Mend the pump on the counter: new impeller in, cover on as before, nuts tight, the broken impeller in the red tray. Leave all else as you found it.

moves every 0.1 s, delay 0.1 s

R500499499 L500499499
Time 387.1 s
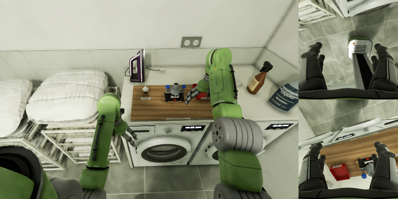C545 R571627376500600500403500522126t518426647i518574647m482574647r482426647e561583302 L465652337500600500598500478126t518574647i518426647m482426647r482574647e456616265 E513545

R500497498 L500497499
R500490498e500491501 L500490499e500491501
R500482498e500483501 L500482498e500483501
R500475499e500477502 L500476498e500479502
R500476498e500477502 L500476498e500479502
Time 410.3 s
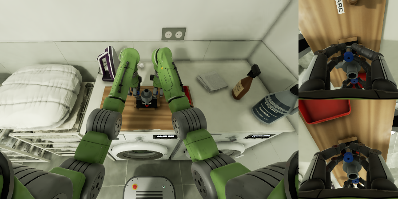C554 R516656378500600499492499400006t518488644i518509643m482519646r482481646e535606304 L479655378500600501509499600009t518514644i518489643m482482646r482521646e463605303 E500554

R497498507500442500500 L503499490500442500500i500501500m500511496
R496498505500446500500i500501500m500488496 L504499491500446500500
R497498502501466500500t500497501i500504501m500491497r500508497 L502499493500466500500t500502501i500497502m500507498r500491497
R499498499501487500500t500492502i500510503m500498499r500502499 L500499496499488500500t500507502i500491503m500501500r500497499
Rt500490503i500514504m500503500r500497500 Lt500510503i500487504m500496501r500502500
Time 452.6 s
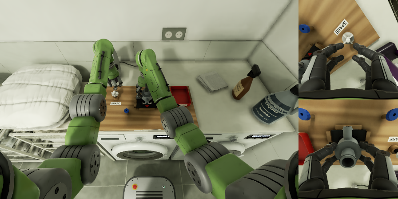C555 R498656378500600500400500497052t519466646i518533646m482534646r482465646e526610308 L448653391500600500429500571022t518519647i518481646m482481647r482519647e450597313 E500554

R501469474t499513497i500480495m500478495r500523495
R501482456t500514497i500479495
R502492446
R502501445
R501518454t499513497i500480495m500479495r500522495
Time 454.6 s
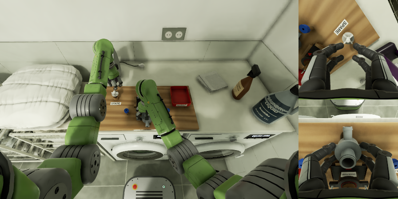C554 R498674348500600500400500497063t519460646i518539646m482539646r482460647e533631282 L448653392500600500429500571022t518519647i518481646m482481647r482519647e450597314 E500554

hold
hold
R500491499
R500480499t499503500i500497500m500497500r500503500
R500470499t499509500i500491500m500491500r500508500
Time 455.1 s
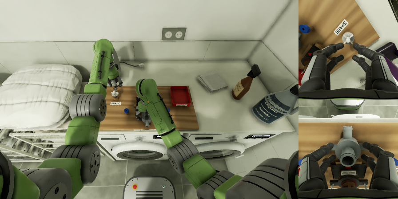C554 R498672348500600500400500497072t519456646i518544646m482543646r482456647e533631282 L448653392500600500429500571022t518519647i518481646m482481647r482519647e450597314 E500554

R501464500t500512500i500488500m500488500r500512500
R500459507500498500500t500512500i500488500m500488500r500512500
R500461517500495500500t500512500i500488500m500488500r500512500
R498474532500487500500t500512500i500488500m500488500r500512500
R497490542500480500500t500504500i500496500m500496500r500505500
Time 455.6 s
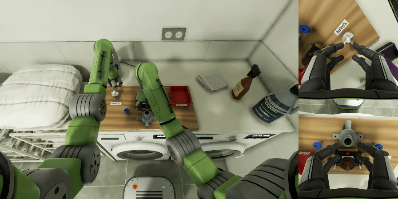C554 R498653354500600500400500491039t518473646i518528646m482528647r482471647e531619288 L448653392500600500429500571022t518519647i518481646m482481647r482519647e450597314 E500554

R496498544500477500500t500509497i500486496m500486496r500515496
R496501541501476500500t500502500i500498500m500498500r500502500
R497501534501476500500t500503500i500496499m500495499r500505499
R497501527501476501500t500515495i500479492m500479492r500521492
R498501520501475501500t500500501i500501501m500500501r500500501
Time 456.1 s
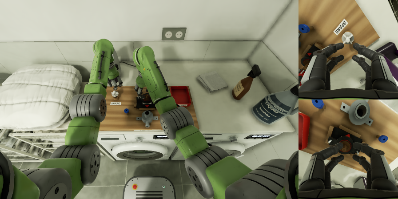C555 R496652375501600499413500450022t518481646i518519645m482518645r482481645e526609305 L448653391500600500429500571022t518519647i518481646m482481647r482519647e450597313 E500554

R498501514502477501500t500507498i500490497m500490497r500510497
R499500508502486501500t500492504i500511505m500512505r500489505
R500500502501495500500t500495502
Rr500491503
Rm500504501
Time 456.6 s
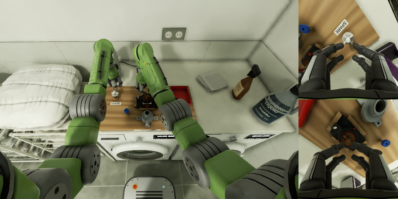C555 R495653381500600500430500429019t518482647i518517646m482517646r482483646e524604311 L448653391500600500429500571022t518519647i518481646m482481647r482519647e450597313 E500554

L500500498
R501503498 L501504498
R501508498 L501509498
R501512499 L501513498
R501513499 L501516498
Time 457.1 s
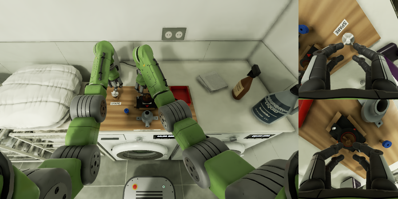C554 R495655381500600500430500429022t518481647i518519647m482519647r482481647e524605311 L448656391500600500429500571022t518519647i518481646m482481647r482519647e450598313 E500554

R501512499 L501515498
R501511498 L501514498
R501509498 L501510498
R501506498t500503500i500497500m500497500r500503500 L501507498t500497500i500502500m500503500r500497500
R501503499t500506500i500495500m500495500r500505500 L501503499t500495500i500505500m500505500r500495500
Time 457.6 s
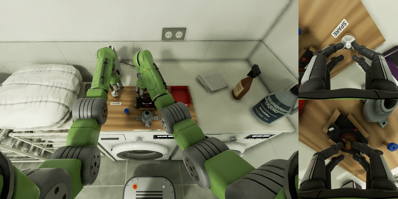C555 R495662381500600500430500429022t518481647i518519647m482519647r482481647e524608310 L448664391500600500429500571022t518519647i518481646m482481647r482519647e450602313 E500554

Ri500495500m500495500r500505500 Lt500495500r500495500
Rt500506500i500495500m500495500r500506500 L500499498t500495500i500505500m500505500r500495500
Rt500502499i500498499m500498499r500502499 Lt500496500i500505500m500505500r500495500
Rt500505498i500493497m500494497r500506497 Lt500498499i500504499m500504499r500496499
Rt500507497i500488495m500490496r500510496 Lt500495497i500509496m500507496r500492496
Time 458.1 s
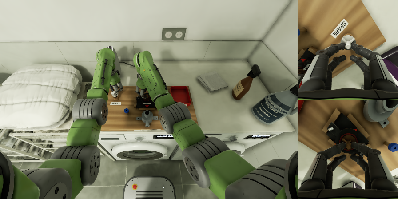C555 R495662382500600500430500429011t518487647i518514647m482513646r482487646e524609310 L448664391500600500429500571011t518513647i518486647m482488647r482512647e450602313 E500554

Rt500509496i500486494m500488495r500511495 Lt500491496i500513494m500511495r500489495
Ri500487495m500492497r500508497 Lm500509496
Rt500509496i500487495m500494498r500506498 Lr500493497
R501498498 Li500512495
L502498498m500506498
hold
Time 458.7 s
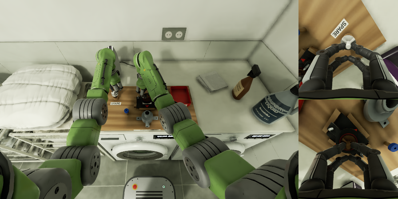C555 R495662381500600500430500429009t518488646i518513646m482506644r482494644e524609310 L448665391500600500429500571009t518512646i518488646m482494644r482506644e450602313 E500554

hold
hold
hold
hold
R501498498 L501497498
R501496498 L501495498
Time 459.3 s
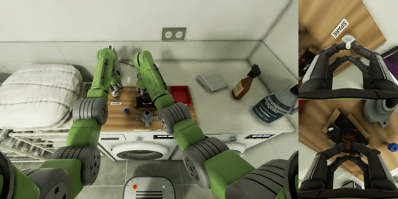C555 R495662381500600500430500429009t518488646i518513646m482506644r482494644e524609310 L448664391500600500429500571009t518512646i518488646m482494644r482506644e450602313 E500554

R501493498 L501493498
R501491498 L501491498
hold
R501497499
R501498499 L500498499
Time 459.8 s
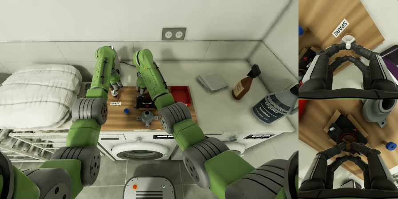C554 R495660381500600500430500429009t518488646i518513646m482506644r482494644e524608310 L448662391500600501429500571009t518512646i518488646m482494644r482506644e450601313 E500554

hold
R501497498 L501497498
R501489498 L501490498
R501478498 L501479498
R502465498 L501467498
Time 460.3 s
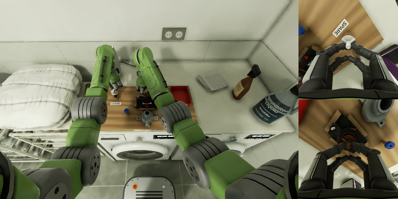C555 R495657381500600500430500429009t518488646i518513646m482506644r482494644e524607310 L448659391500600501429500571009t518512646i518488646m482494644r482506644e450600312 E500554

R507458498 L505459498
R525464499500502500500 L519461495
R544476499499505500500 L536469492
R558489500499512500500 L550482490499500501500
R563497500500518500500 L556493489e525499498
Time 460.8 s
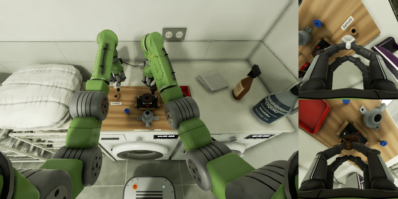C554 R508640382500600500426500433009t518488646i518513646m482506644r482494644e530600311 L459641389500600501429500571009t518512646i518488646m482494644r482506644e454591312 E500554

R564500500500521500500 L557499488e525505498
R563500500499522500500 L556499488e525502498
R561500500499522499500 L554498488
R559502500500521499500 L550499489
R548510499500521499500 L543502491
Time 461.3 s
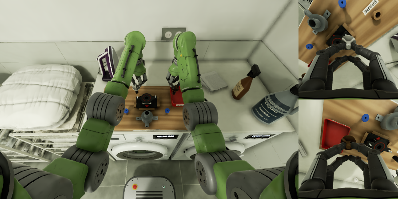C555 R541641382500600500406500467009t518488646i518513646m482506644r482494644e544602309 L488640383499600500429499571009t518512646i518488646m482494644r482506644e467591309 E500554

R536518499500521499500 L534506492
R520523499500518500500 L519512495
R506522499500513500500 L507516498
R499514499500508499500 L499511499
Re499490496
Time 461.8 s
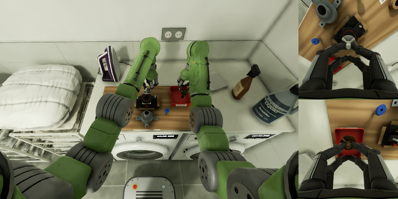C555 R554651382499600500400499498009t518488646i518513646m482506644r482494644e551610308 L501646381499600500429500571009t518512646i518488646m482494644r482506644e473592309 E500554

L498499498
Re499489497
hold
hold
Re500494499
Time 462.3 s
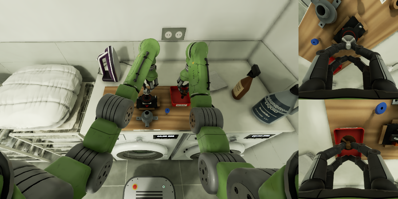C554 R554651383500600500400500500009t518488646i518513646m482506644r482494644e552609308 L501647381500600500429500571009t518512646i518488646m482494644r482506644e474593309 E500554

hold
L498499499
L497500498
hold
hold
